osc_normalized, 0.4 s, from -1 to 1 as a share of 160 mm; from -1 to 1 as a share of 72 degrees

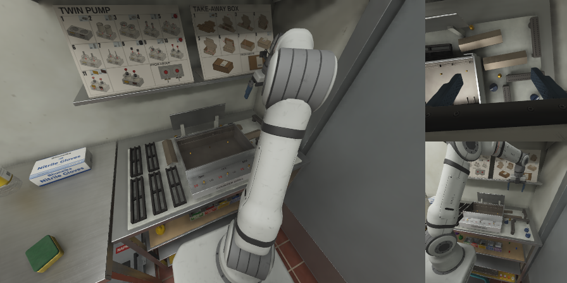R 565 -320 1218, 34 1 -94, 0 -100 -1, 110. Base. Camera 1 121 1542, 68 -25 -68, -35 -94 0

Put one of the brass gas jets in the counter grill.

[-0.006, -0.003, -0.033, -0.025, 0.002, 0.065, -0.27, 0.000, 0.000, 0.000]
